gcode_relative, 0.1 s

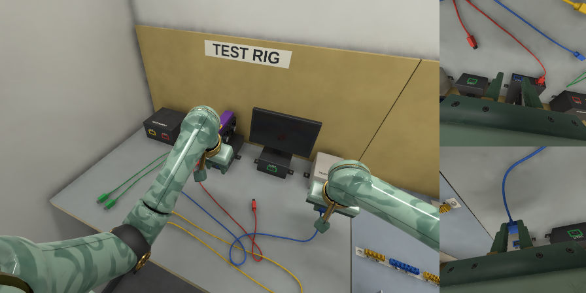R 563 -87 71, 35 -1 -94, 0 100 -1, 20. L 523 231 137, 33 0 -94, 0 100 0, 38. Base. Head 25 41. Camera 137 36 598, 68 32 -66, 43 -90 0

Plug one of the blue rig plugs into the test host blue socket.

T1 G91 G1 X12.9 Y0.8 Z-4.3 A0.0 B0.0 C0.0 S0.0
